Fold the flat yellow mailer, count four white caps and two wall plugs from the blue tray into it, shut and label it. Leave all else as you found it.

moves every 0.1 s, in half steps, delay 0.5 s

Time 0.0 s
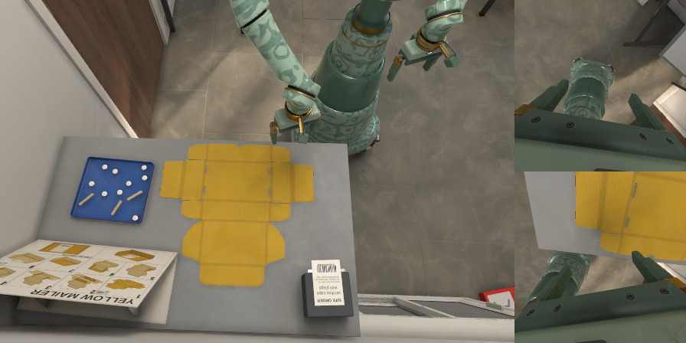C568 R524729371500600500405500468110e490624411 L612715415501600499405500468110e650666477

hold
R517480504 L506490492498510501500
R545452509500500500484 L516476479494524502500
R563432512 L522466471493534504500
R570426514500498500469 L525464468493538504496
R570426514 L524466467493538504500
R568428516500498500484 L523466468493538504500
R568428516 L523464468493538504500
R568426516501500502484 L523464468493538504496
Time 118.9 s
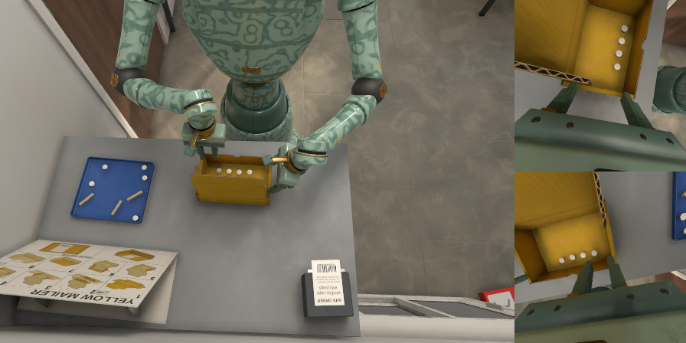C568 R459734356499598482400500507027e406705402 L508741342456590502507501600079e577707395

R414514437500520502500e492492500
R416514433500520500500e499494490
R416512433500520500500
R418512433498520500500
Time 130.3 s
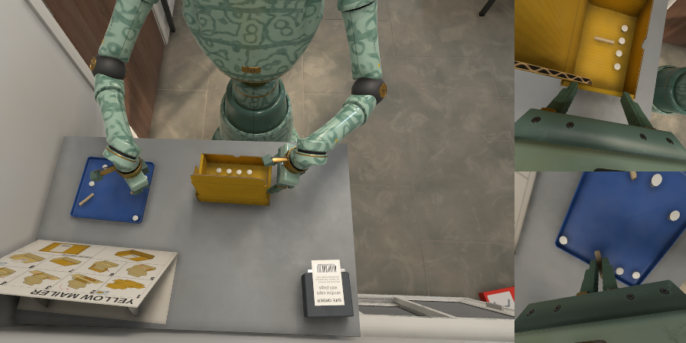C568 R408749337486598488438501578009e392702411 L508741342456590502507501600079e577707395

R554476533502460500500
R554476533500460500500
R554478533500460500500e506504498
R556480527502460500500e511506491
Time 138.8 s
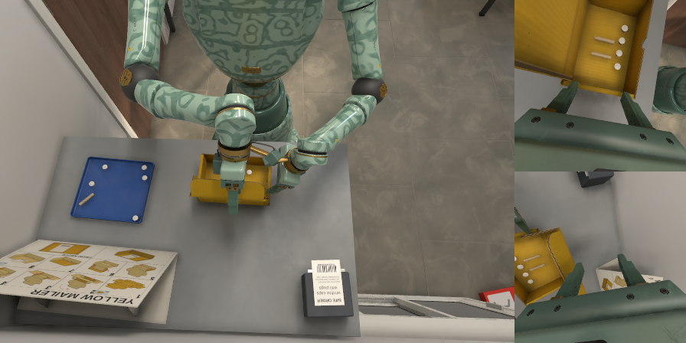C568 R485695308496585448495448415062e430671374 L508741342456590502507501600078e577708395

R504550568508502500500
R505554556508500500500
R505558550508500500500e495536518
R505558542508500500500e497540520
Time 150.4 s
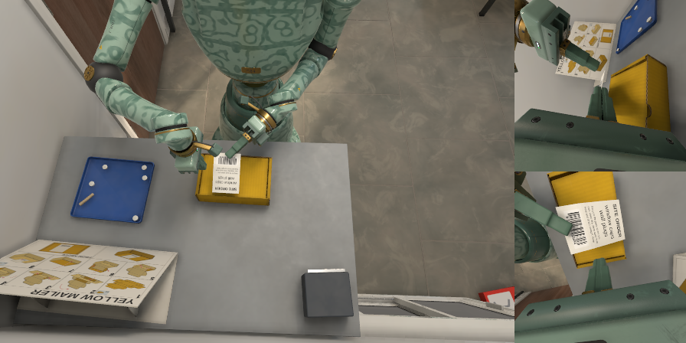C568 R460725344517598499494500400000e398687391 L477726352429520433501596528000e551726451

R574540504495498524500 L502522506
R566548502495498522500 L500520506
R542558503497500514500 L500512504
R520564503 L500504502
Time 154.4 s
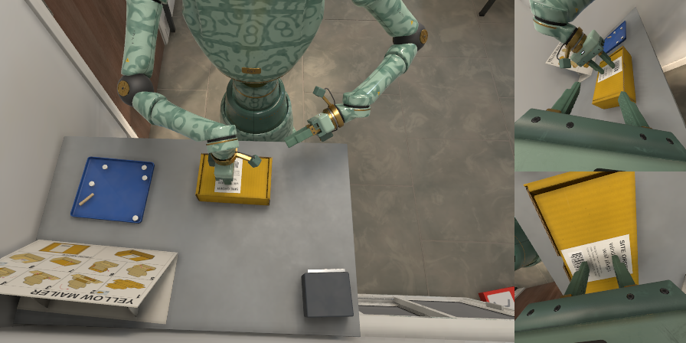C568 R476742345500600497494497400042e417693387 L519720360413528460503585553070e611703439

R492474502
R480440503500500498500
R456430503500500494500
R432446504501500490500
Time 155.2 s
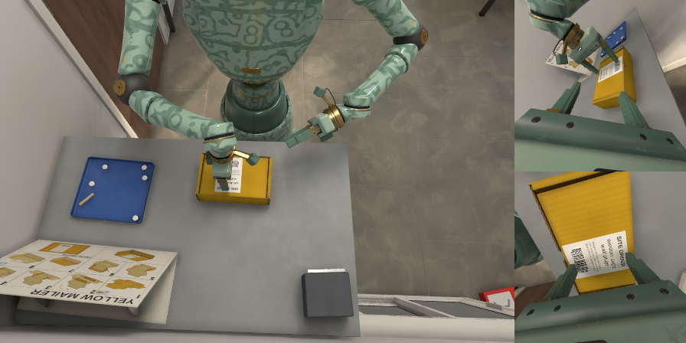C568 R474737345501600497494497400088e414691386 L519720359413528460503585553070e611703439

R414462507503500488500e434478540
R420466507503500490500
R450478503502500494500
R482490501
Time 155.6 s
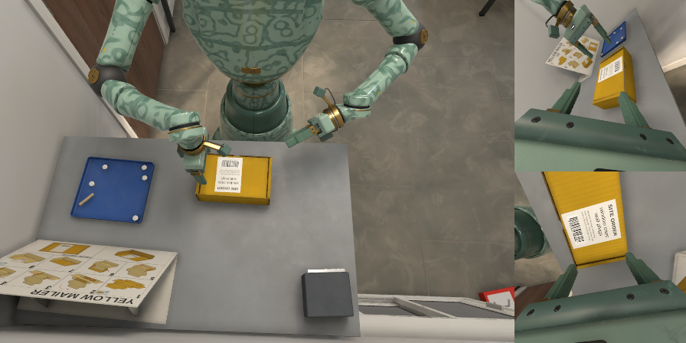C568 R459728346509600498494498400088e399687391 L519720359413528460503585553070e611703439

hold
R500500500
hold
hold
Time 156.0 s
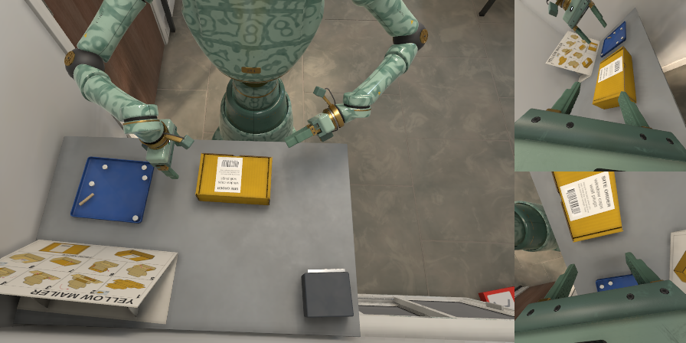C568 R441720347516599499494500400088e385683399 L519720360413528460503585553070e611703439

hold
hold
hold
hold
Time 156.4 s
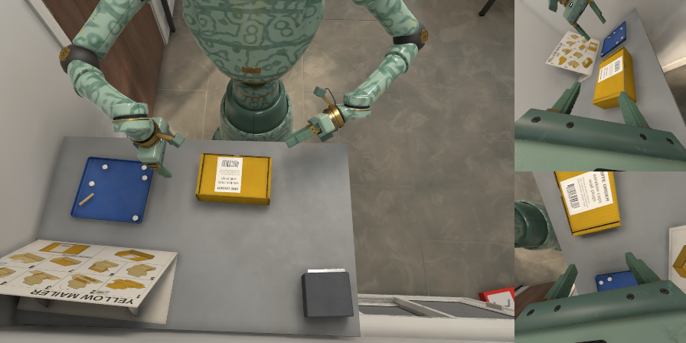C568 R439719347517598499494500400088e383682400 L519720359413528460503585553070e611703439

hold
hold
hold
hold
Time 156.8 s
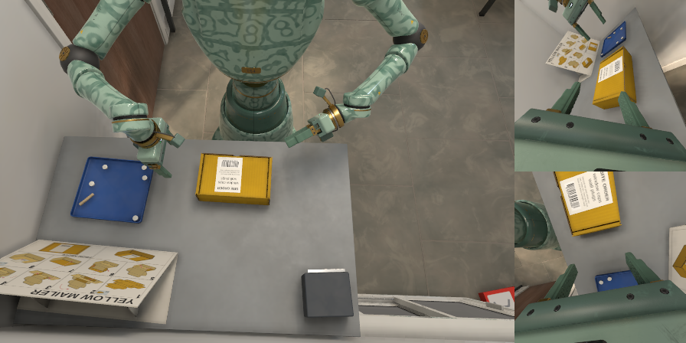C568 R439719347517598499494500400088e383682400 L519720359413528460503585553070e611703439

hold
hold
hold
hold
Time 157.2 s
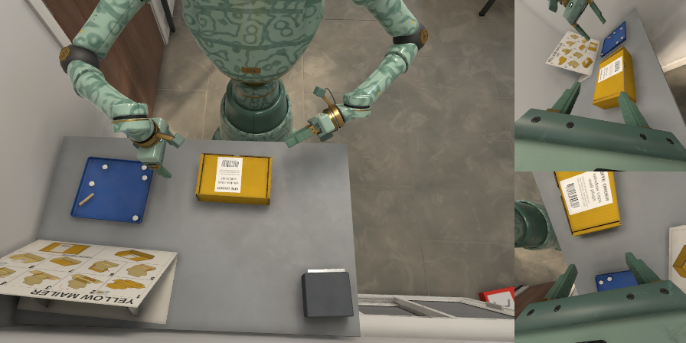C568 R439719347517598499494500400088e383682400 L519720359413528460503585553070e611703439

done
